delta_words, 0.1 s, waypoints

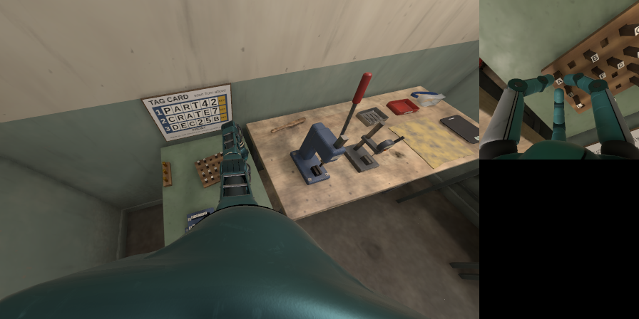R -17 764 451, -13 99 -2, -79 -9 61, 20, tips 0 -18 152, 16 9 153, -16 9 153. Base. Camera 823, 0 84 54, 100 0 0

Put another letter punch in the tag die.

R down 10 away 1 tipaway 0 close 1t500500500i500500500m500500500
